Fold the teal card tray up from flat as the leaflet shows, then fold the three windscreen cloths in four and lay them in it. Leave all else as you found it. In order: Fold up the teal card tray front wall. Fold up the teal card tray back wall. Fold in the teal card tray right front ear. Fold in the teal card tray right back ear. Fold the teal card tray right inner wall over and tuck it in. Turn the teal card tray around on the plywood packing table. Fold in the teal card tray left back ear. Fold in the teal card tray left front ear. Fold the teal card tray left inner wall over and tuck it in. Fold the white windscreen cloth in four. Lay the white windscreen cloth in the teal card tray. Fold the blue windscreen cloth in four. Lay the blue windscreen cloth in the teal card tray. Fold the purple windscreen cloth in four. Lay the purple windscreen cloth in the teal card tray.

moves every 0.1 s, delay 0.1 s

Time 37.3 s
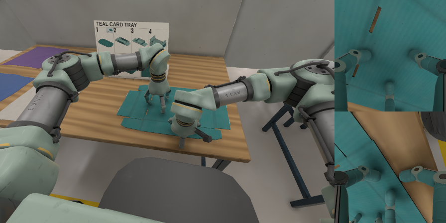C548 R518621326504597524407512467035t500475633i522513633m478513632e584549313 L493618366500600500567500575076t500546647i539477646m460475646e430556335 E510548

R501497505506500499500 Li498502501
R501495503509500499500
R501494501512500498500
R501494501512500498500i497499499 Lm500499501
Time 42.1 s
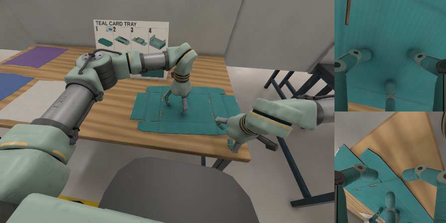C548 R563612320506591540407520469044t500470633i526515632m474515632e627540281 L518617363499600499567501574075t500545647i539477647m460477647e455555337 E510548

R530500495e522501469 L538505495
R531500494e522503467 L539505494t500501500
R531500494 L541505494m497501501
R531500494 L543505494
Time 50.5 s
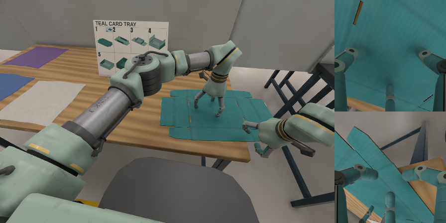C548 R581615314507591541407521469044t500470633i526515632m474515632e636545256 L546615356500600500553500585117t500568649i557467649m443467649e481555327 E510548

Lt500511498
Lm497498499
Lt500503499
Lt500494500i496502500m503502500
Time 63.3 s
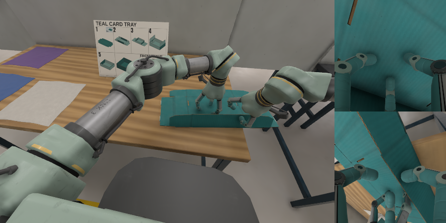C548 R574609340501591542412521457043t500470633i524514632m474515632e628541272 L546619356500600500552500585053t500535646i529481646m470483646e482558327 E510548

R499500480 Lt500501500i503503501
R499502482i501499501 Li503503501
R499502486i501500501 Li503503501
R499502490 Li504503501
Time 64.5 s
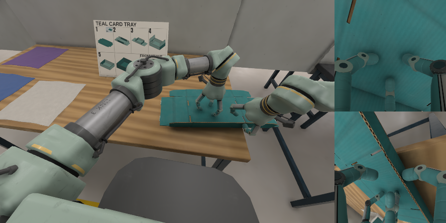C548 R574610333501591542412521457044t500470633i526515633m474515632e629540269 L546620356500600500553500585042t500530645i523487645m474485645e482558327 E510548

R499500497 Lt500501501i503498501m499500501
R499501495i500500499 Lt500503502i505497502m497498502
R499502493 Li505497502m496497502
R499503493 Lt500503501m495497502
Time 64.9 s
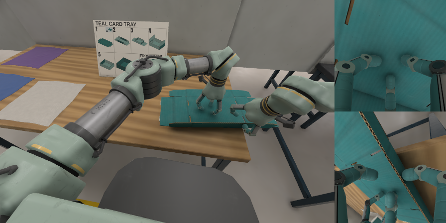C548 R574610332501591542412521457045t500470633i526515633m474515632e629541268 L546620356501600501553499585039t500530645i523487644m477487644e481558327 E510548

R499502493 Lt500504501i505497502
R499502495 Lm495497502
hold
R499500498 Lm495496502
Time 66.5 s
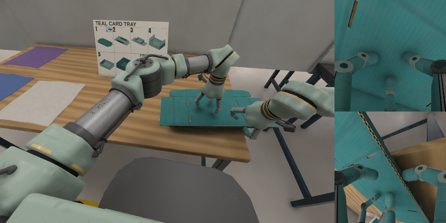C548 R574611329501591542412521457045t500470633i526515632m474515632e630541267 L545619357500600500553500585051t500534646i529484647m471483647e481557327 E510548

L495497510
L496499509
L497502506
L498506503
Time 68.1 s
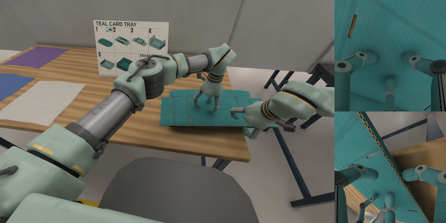C548 R574611330501591542412521457045t500470633i526515632m474515632e630541268 L545619361500600500553500585054t500534646i531482646m470482646e483558326 E510548

R500494508503499499500 Lt500502501m499500502
R500494511503499500500i499500501 Lt500502501i498500501
R500494514
R500495516502500500500 Lm498500501
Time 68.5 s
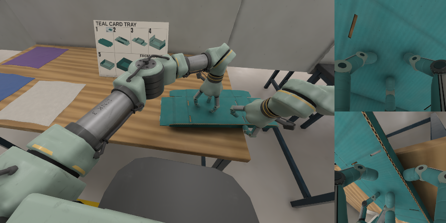C548 R574610333501589545413522457045t500470633i527516633m474515632e630541268 L545619361500600500553500585054t500535647i531483647m470483647e483558326 E510548

R500496517
R500497517
R500499515
R499500511i498498499
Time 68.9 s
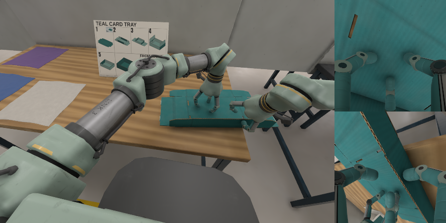C548 R574609338501589545413523457045t500470633i527516633m474515632e629541270 L545619361500600500553500585054t500535647i531483647m470483647e483558327 E510548

hold
hold
Ri497498499 Li498499501m498499501
R499499500500500500500 L499499500
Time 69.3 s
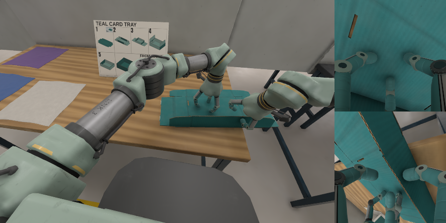C548 R574609339501589545413523457045t500470633i527516633m474515632e628541271 L545619361500600500553500585054t500535647i531483647m470483647e484558327 E510548

Ri497497499
Lm498499501
Ri497498499
Lt500499500
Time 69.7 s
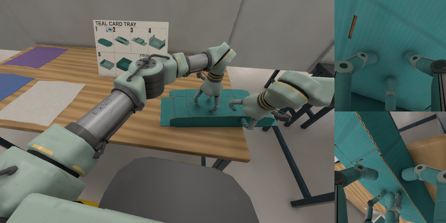C548 R574609339501589545413523457044t500470633i526514632m474515632e628541271 L545619361499600500553501585055t500536647i529483647m469483647e483557326 E510548

Ri497500499 Li500499500
L498500498t500499499
Ri497501500
R499499499 Li501499499
R499500497500499500500i498501500 Lm500499500
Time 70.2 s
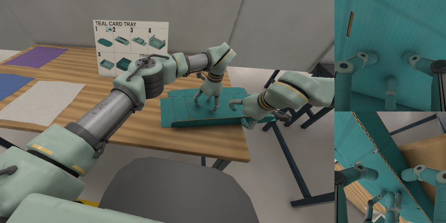C548 R574609339501589545413523457044t500470633i525514632m474515632e628541271 L545619361500600500553500585054t500535646i529482647m469483647e483557326 E510548

R499500495500498500500
R499502491500496500500 Li501500500
R500503488500495500500i499500500
R501504488500494500500 Li500501500m500498500
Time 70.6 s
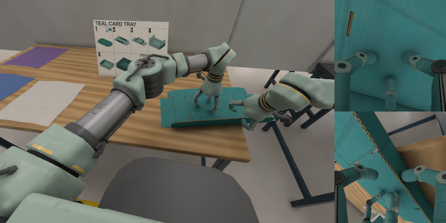C548 R574610337499589545414523454043t500470633i524515632m474515632e629542269 L545619361500600500553500585054t500535646i530482646m469483647e483557326 E510548

R504504490500494500500i501500500
R507504493
R510503495
R513502496i501500500 Lm500498500
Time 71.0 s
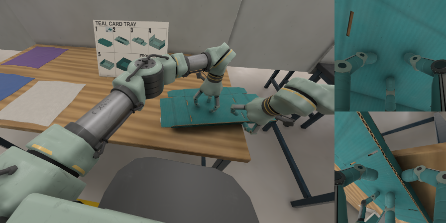C548 R576611334497589545416523450044t500470633i525515632m474515632e631543265 L544619361500600500553500585054t500535646i530482646m469483647e483557326 E510548

R514501496
R513500497
R510500498
hold
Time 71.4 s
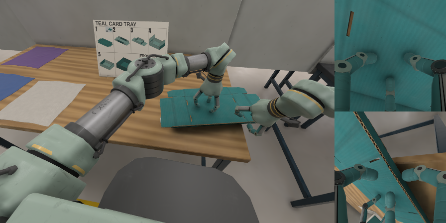C548 R580612334497589545416523450044t500470633i526515633m474515632e633544262 L544619361500600500553500585054t500535646i530482646m470482646e483557326 E510548

R502499499
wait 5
R499498498
hold
hold
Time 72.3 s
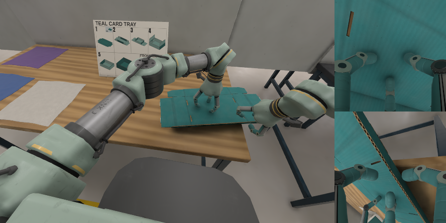C548 R581612333497589545416523450044t500470633i526515633m474515632e634545261 L544619361500600500553500585054t500535646i530482646m469482646e483557326 E510548

Li500500501m500499501
hold
Lm500500501
Li501500500
Lt500504500i505498500m496497500
L499497499t500512501i514493500m487492500
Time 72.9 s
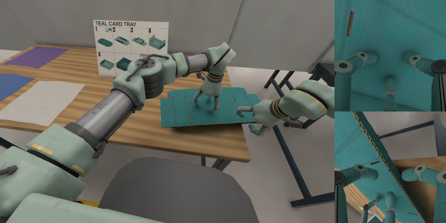C548 R581612333497589545416523450044t500470633i526515633m474515632e634545261 L544619361500600500553500585055t500536646i531482647m470482647e483557326 E510548

L499495499t500520500i521488499m477486498
L499493498500499500500t500525500i529483498m468482497
L498492498500497500500t500527500i525485499m473485498
L498493498500495500500t500527500i522487500m479488500
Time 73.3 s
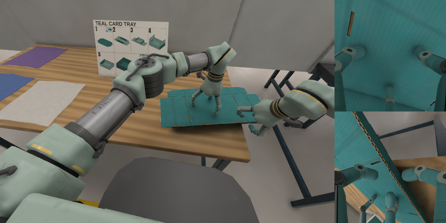C548 R581612333497589545416523450044t500470633i526515633m474515632e634545261 L545618361500600500552501585117t500563647i558467646m440465646e483557326 E510548

L498495499500493500500t500517500
L498497499500492500500m495498501
L498498499500491500500t500505499
L498499499500491500500t500502500
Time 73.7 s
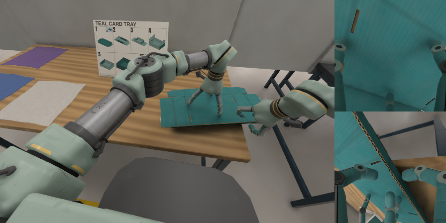C548 R581612333497589545416523450044t500470633i526515633m474515632e634544261 L544617361500600500545501589142t500581647i572459647m428459646e483556326 E510548

L498499499500490499500t500501500
L498499500500490499500t500499500
L498498500500490499500
L498498500500491500500
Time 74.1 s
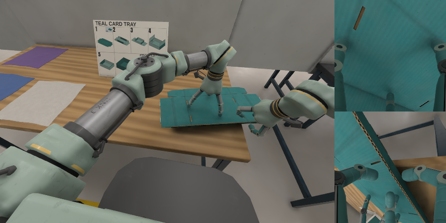C548 R581612333497589545416523450044t500470633i526515633m474515632e634544261 L544617361500600499536500593142t500582647i572459647m428459647e482557326 E510548

L498498500500491500500
L498499500501491500500
L498499500501491500500
L497499500501491500500
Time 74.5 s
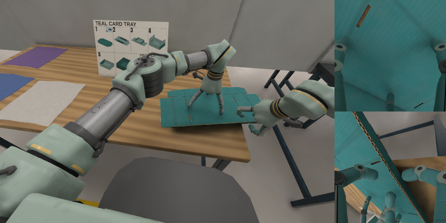C548 R581612333497589545416523450044t500470633i526515633m474515632e634544261 L544617361500600500527500596142t500582647i572459647m428459647e482557326 E510548

L497499501500491500500
L497499501500491500500
L497499501500491500500
L497499501500490500500
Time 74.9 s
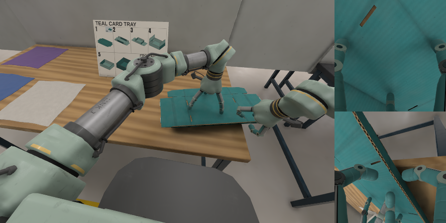C548 R581612333497589545416523450044t500470633i526515633m474515632e634544261 L544617362500600500518500598142t500582647i572459647m428459647e482557326 E510548

L497499501500490500500
L497499501500490500500
L497499501500491500500
L497499501500491499500
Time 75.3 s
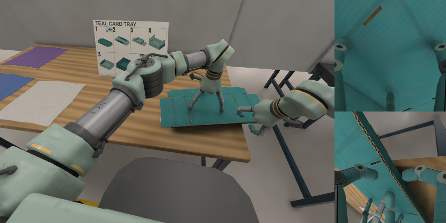C548 R581612333497589545416523450044t500470633i526515633m474515632e634544261 L543617363500600500508500600142t500582647i572459647m428459647e483557326 E510548

L496499502500491499500
L496499502500491499500
L496499502500491500500
L497499501500493500500
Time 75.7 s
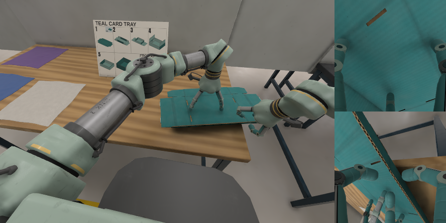C548 R581612333497589545416523450044t500470633i526515633m474515632e634544261 L543618364501600500498500600142t500582647i572459647m428459647e482557326 E510548

L498499500500495500500
hold
hold
hold
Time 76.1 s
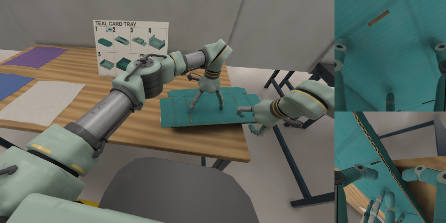C548 R581612333497589545416523450044t500470633i526515633m474515632e634544261 L542618364500600500494500600142t500582647i572459647m428459647e482558326 E510548

L498499499
L498500499
L498503499
L498505498
L498507498
L498507498
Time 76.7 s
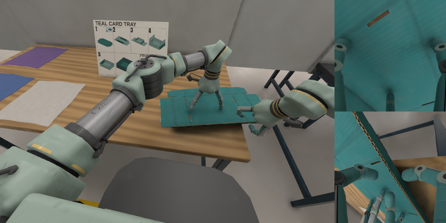C548 R581612333497589545416523450044t500470633i526515633m474515632e634544261 L542619364500600500494500600142t500582647i572459647m428459647e482558326 E510548

L499507499
L499507499
L499507499i499500500m501500500
L498508499
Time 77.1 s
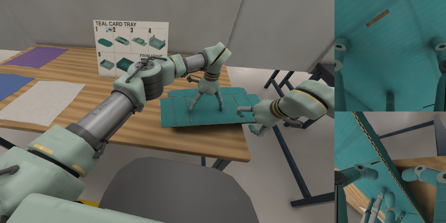C548 R581612333497589545416523450044t500470633i526515633m474515632e634545261 L543620365500600500494500600142t500582646i572459646m428459646e483559326 E510548

L498508499500500500500i498501500
hold
Li497501501
hold
Li496501502
Li496502502m502501501
hold
R499498501 Li495502503
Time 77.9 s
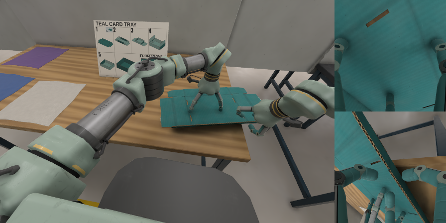C548 R581612334497589545416523450044t500470633i526515633m474515632e634545262 L543620365500600501494499600142t500582646i573458645m428458646e483559327 E510548

R499496503 Lt500499501m502501502
R499494507
R498492510
R498492513 Li494503502m503502501
R498493515
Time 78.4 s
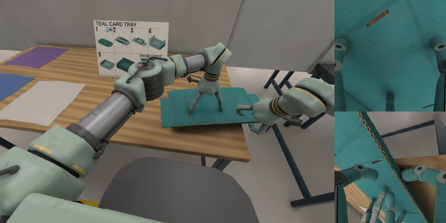C548 R581611336497589545416523450044t500470633i526515633m474515632e633544263 L543620365500600500494500600142t500582647i572458646m428458647e483559327 E510548

R498494516
R498495517e493495512
R498497518 Lt500499500i493503503
R498498518
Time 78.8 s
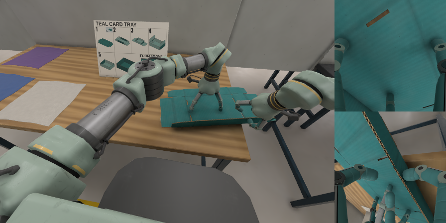C548 R581609340497589545416523450045t500470633i527516633m474515632e631543266 L543620365500600501494499600142t500582647i572459646m428459646e483559327 E510548

R498500518
R498502518i498499500
R498504518 Lm504502502
R498506517 Li492503504
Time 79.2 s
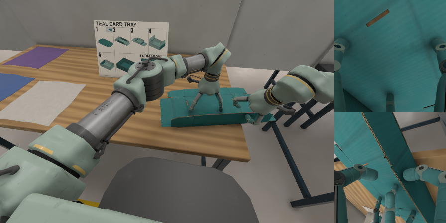C548 R580609345497589545417523450045t500470633i527516633m474515632e629543270 L543620365500600500494500600142t500583646i572459646m428459646e483559327 E510548

R498507517i497498500
R498508516
R498510515 Lt500498501i492504503
R499510513
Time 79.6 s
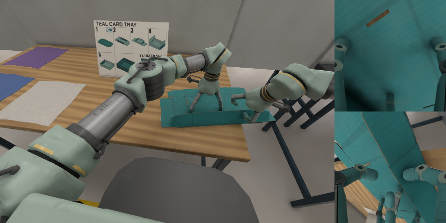C548 R580611350497589545416522450045t500470633i527516633m474515632e627544273 L543620365500600500494500600142t500583646i572459647m428459646e484559327 E510548

R499509511i496498499 Lm505502502
R499508508i496498500 Li492503503m505501502
hold
R499505504i497499502 Lt500497501m506499502
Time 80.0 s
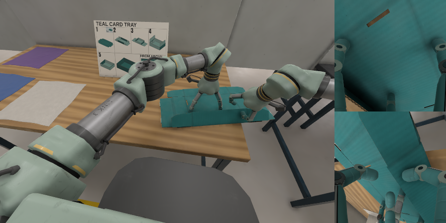C548 R580613353497589545417522450044t500470633i526514630m474515632e627545275 L542620365500600500493500600142t500583646i571459647m428461647e484559327 E510548

Li492503502
Ri497500503
Ri498500504 Lt500496501m507498501
Lm507498502
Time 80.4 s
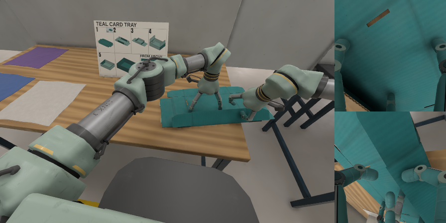C549 R581611352497590544416522450044t500470633i526514630m474515632e628542275 L544617365500600500493500600142t500583646i571459646m428461647e485557327 E510548

Lt500496502m507497502
R499503504i498501505
R499502506i499501505 Lt500496502i491504504m507497502
R499502508i499501505
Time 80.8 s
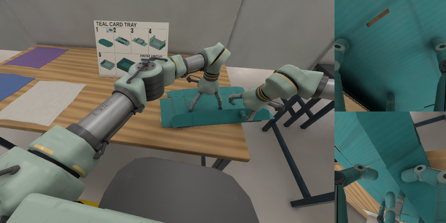C549 R581611352497590544416522450044t500470633i525514631m474515632e627542275 L544617365500600500493500600142t500583647i572459646m428460647e485557327 E510548

R499502510i499501505 Lm508497501
R499504510
R499505510i499501504
R499506509 Lt500495502
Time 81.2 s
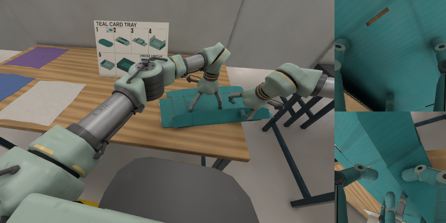C549 R581610354497590544416522450044t500470633i526515633m474515632e627542276 L544617366500600500493500600142t500583647i572459646m430459646e485557327 E510548

R499507508 Lm506498502
Lt500495501
Li490503504m505498502
hold
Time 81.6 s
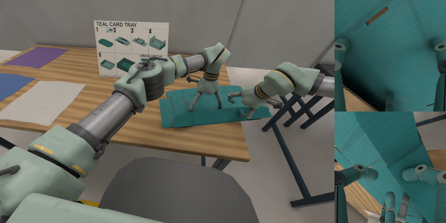C549 R581611355497590544416522450045t500470633i526515633m474515632e626543277 L544617366501600500493500600142t500581647i572459646m430459647e485557327 E510548

hold
R499504503 Lm504497501
R499501501 Li490503504
R500496497 Lt500497502
R500492493 Li489503504m503497501
R501489488 Lm503497500
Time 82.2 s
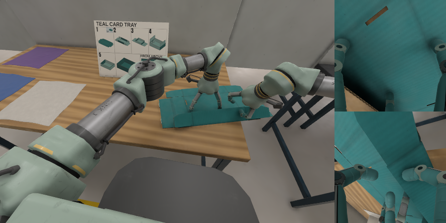C549 R581610355497590544416522450044t500470633i526515634m474515632e627542276 L544617366500600500493500600142t500581647i572459647m430459647e485556327 E510548

R501488484i499500501e507493488 Lt500498501
R501488480e508492486 Lm502498500
R501490478i500501499e508492485 Li489504503
R501493477 Lt500499500
